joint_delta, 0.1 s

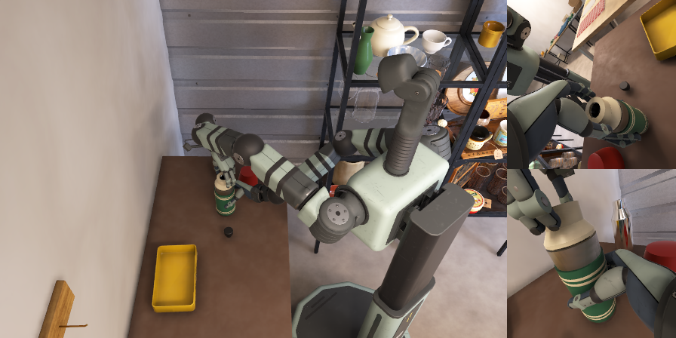R joints 63 -10 64 66 -19 48 -19, 524 245 73, 30 86 -41, 94 -33 1, 68, tips 13 -2 105, 18 82 106, 4 75 107, -11 76 103. L joints 108 8 2 47 -48 -101 -138, 520 242 182, 0 -1 -100, 100 -2 0, 57, tips 12 -4 105, 20 -74 105, 6 -74 106, -9 -34 55. Torso joints 788. Base. Camera -346 823 1425, 51 -42 -76, -64 -77 0

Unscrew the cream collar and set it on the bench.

R499500502500504499501485t499526501i500490502m500488499r500494500 L500501502499503500501498t500498500i499502500m499502500r500500500 B500500500
